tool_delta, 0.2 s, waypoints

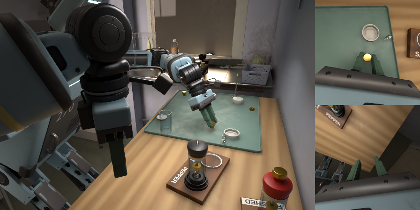R -80 230 292, 0 100 0, 29 0 -96, 39. L 195 412 735, 37 86 -34, -67 0 -75, 24. Base. Camera 1272, -2 41 91, 100 5 0

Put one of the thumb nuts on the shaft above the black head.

R499499500 L540522443500500501495 B500500500
